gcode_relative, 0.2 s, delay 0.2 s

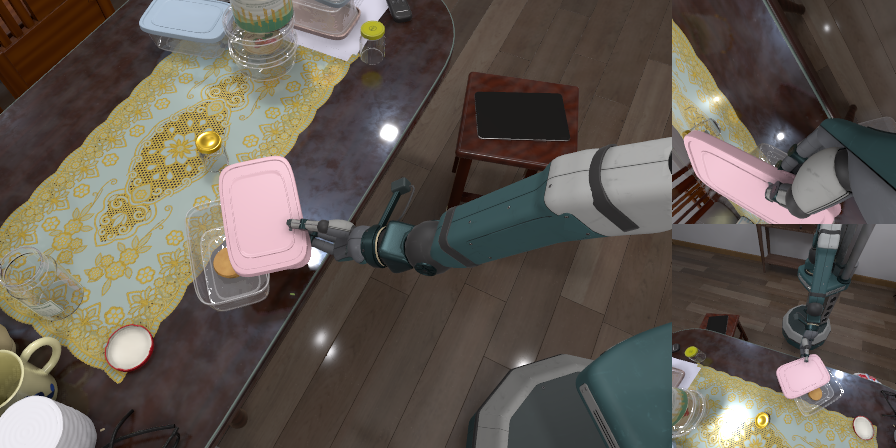R 465 544 98, 50 85 14, 19 6 -98, 0, tips 16 38 124, 21 50 124, 8 51 123. Camera 19 569 840, 50 -11 -86, -27 -96 -4

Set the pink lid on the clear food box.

G91 G1 X-7.9 Y13.0 Z-0.2 A0.0 B0.0 C1.2 S0.0
M100 (middle) -0.8 1.6 0.7
